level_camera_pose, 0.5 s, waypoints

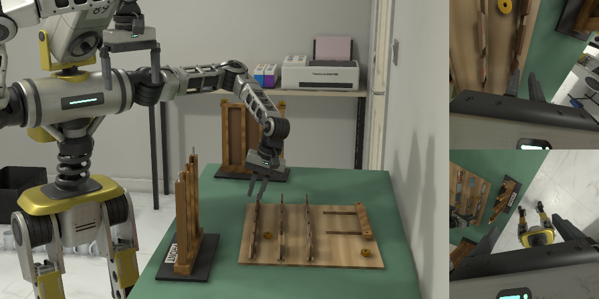R -216 273 1400, 0 100 0, -81 0 -58, 110. L 81 663 1676, -29 96 3, -95 -29 9, 19. Base. Camera 762, 0 30 95, 100 1 0
R446568600500600500419500442110 L520666669471596503405471509019 B500500500

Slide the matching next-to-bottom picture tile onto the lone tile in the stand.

L542668691500600500400500509019
